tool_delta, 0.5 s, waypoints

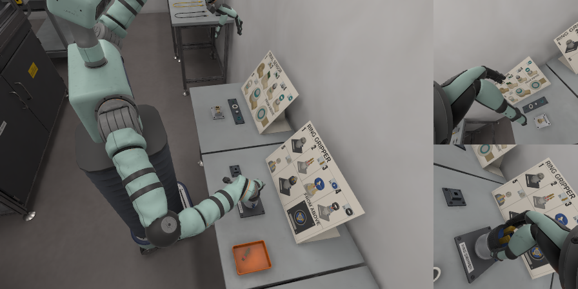R 164 851 430, -1 100 2, 78 0 63, 51, tips 12 8 104, 18 71 105, 4 73 105. L 53 415 878, 0 100 0, -92 0 -39, 81, tips 13 10 103, 18 -89 104, 3 -90 105. Base. Camera 960, 2 78 63, 100 -2 0

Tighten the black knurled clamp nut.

R498502500499501622486t501515498i499489499m500494499 L501501500 B500500500
